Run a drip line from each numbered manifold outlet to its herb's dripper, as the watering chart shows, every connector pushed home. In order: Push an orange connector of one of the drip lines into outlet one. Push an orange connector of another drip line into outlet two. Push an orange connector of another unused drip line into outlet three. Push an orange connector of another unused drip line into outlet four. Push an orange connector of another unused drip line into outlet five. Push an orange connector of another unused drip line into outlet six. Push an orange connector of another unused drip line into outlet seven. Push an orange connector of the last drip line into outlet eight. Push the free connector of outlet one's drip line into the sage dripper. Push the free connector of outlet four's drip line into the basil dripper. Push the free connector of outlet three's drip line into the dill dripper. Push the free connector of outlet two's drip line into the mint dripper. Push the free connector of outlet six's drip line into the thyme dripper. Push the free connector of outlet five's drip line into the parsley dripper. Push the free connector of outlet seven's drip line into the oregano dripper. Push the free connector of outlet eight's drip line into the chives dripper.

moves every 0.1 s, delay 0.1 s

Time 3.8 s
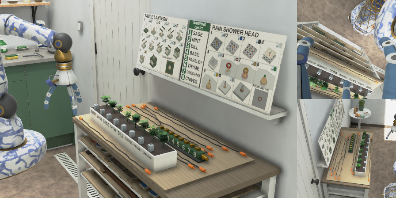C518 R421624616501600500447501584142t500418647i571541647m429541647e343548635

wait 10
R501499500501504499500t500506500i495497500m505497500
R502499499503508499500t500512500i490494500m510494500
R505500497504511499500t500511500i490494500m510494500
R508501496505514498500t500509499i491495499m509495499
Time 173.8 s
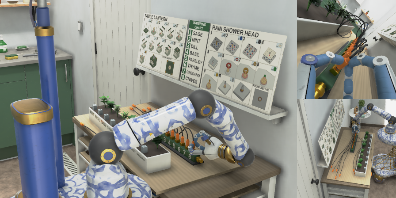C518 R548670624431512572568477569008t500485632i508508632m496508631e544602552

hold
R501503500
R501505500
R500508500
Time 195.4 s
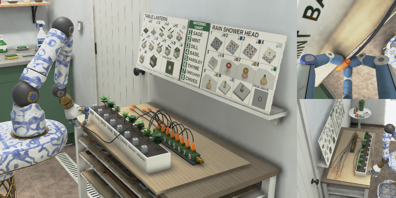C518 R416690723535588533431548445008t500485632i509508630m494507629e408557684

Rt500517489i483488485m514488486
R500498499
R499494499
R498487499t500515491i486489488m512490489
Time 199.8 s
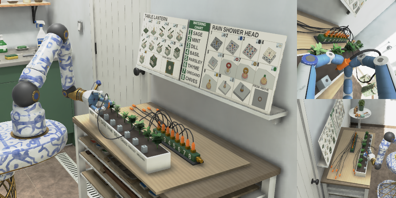C518 R455650694586511450453476415008t500485633i508508631m495507630e398566699

R491521506
R497513500
R501506496i488489490m510490490
R502504496m510490491
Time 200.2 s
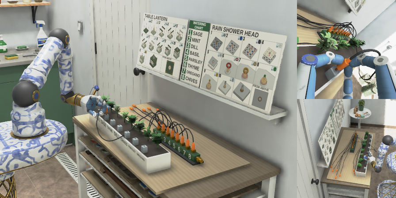C518 R452657696586510450453476415008t500485633i508508631m495507630e398572704

R501505498
R500507499t500515490i487488488m511489489
R500506500t500517489i485487486m513488487
R500504500t500518487i483486483m515487485
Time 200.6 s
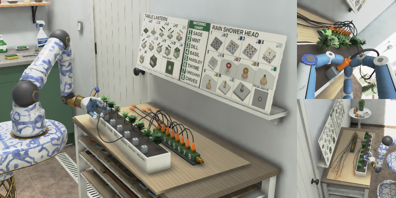C518 R452659695586510450453476415008t500485633i508509631m495507630e398574705

Ri482486483
hold
Rt500519487
R500505500
R500509500
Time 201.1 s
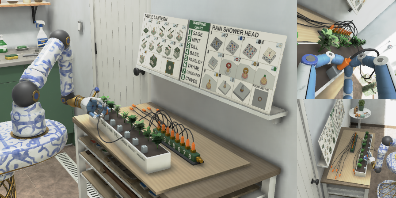C518 R452659695586511450453476415008t500485633i508509631m495507630e398574705

R500510499499500501500
R500509499
R500509499
hold
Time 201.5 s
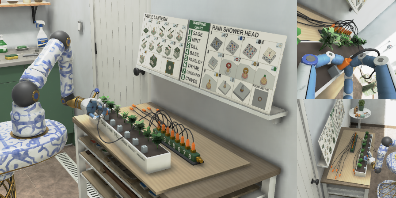C518 R452661696586510450453476415008t500485633i509509631m496507630e399575706

hold
R501504499
R501500499
R501499498
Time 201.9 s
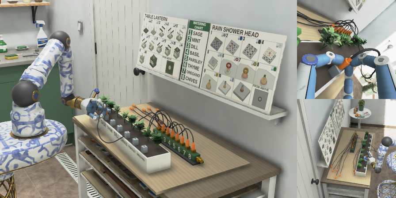C518 R452661696586511449453476415008t500485633i509509631m496508630e399575706

R501498499
hold
hold
hold
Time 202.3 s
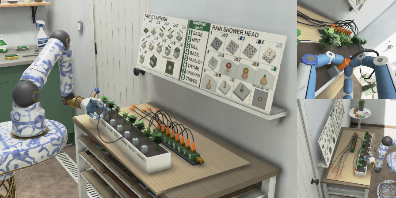C518 R452660696586511450453475415007t500485633i508508631m495507630e398574706

R500504499
R500508499
R501510499
R501511499
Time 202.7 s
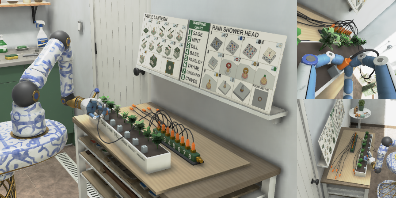C518 R452661696586510449453476415008t500485633i509509631m496507630e398575706

hold
hold
hold
R501505499
R501501498
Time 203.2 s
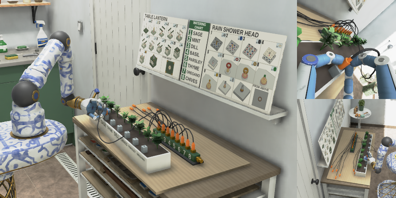C518 R452661696586510450453476415008t500486633i510509631m497508630e399576706

R501500498
R501499499
hold
hold
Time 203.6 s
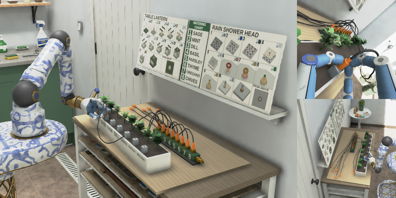C518 R452660696586511450453476415007t500485633i508509631m496507630e398575706

R500498499
R501496499
R501492499
R500487499
R500482499
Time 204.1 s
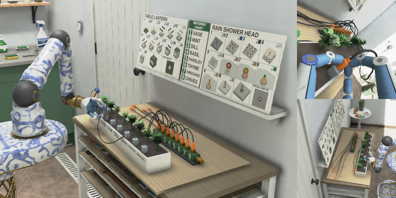C518 R452659695586511450453475415007t500485633i507508631m495507631e398574705

R501484499t500518487i484487485m514488485
R501490500t500515491i488489490m510490490
hold
Rt500515490i488489489
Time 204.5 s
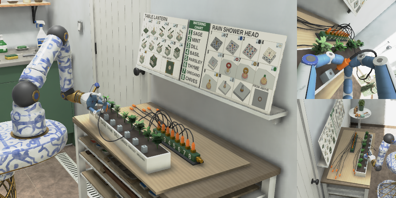C518 R452653695586511450453475415007t500485634i507508631m495507631e397568702

hold
hold
R498506502499500499500
R496512504
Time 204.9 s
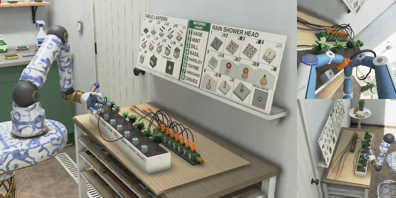C518 R452653695586511449453475415007t500485634i508508631m495507631e397568702

R497512502499500499500
R500508498
R502505496
R502504497
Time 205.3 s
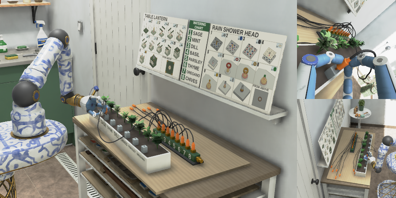C518 R452657696586509449453475416007t500485634i508508631m495507631e397573705

R501505499
R500507500t500517488i486488486m512489487
Rt500519487i484487484m514488485
Rt500520485i482485482m516487483
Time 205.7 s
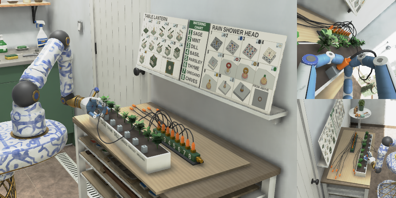C518 R452659695586509449453475416008t500485634i508509631m495507631e398575706

R500503499
hold
hold
R500507499
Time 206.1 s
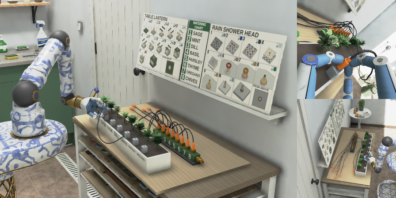C518 R452659695586509449453475416007t500485634i508509631m495507631e398575706

R500511499
R500512500
R500511499
R500511499
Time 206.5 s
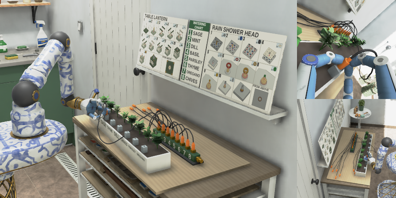C518 R452661696586508449452476416008t500485634i509509631m497507630e398576707

hold
hold
R500505499
R500501499
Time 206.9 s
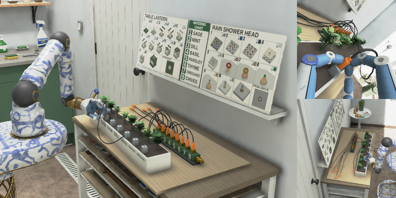C518 R452661696586509449452476415008t500485634i510509631m497507630e398576707

R500499499
R500499499
R500499499
hold
hold
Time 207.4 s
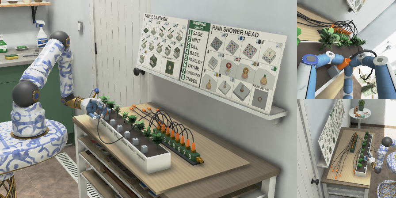C518 R452660696586509449453475415007t500485634i508508631m496507631e398575706

R500504499
R500508499
R500510499
R500511499
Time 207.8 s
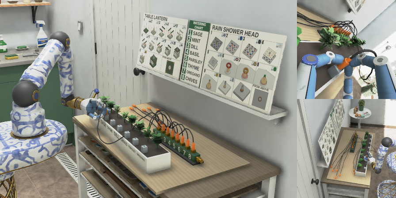C518 R452660696586508449453475416007t500485634i509509631m496507631e398576707

R500511499
hold
hold
R500505499
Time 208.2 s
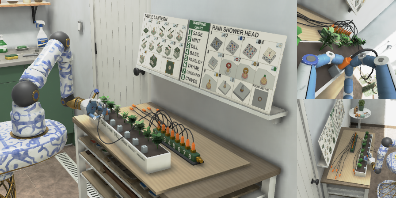C518 R452661696586509449452476415008t500485634i509509631m497507630e398576707

R500501499
R500500499
R500499499
hold
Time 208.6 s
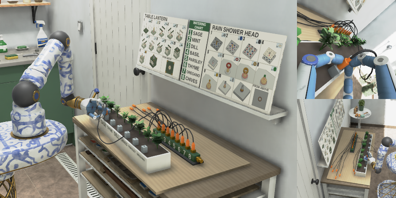C518 R452660696586510449453475415007t500485634i508508631m496507631e398576706

hold
R500498499
R500496499
R500492499
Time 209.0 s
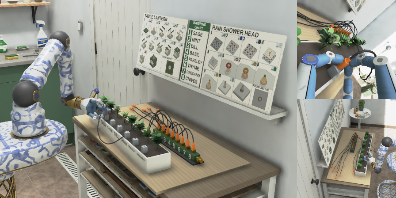C518 R452660696586509449453475416007t500485634i508508631m496507631e398575706

R500486499
R500482499
R500484499
R500491500t500517489i486488488m512489488
